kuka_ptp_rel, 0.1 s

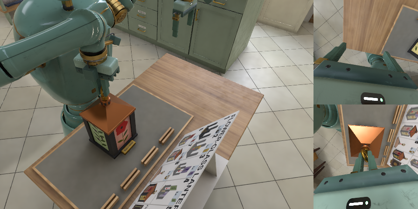R joints 138 41 -95 109 -101 122 -79, 436 -171 275, 0 0 -100, 96 28 0, 13. L joints 163 52 -128 107 164 -115 82, 446 293 284, 0 0 -100, 0 -100 0, 110. Torso joints 225. Base. Camera 837 -471 743, -37 56 -74, 82 57 2

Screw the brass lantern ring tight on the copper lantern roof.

R: PTP_REL {A1 -0.65, A2 -0.04, A3 0.83, A4 0.07, A5 -0.62, A6 0.60, A7 12.38}
R: GRIP(12.9)
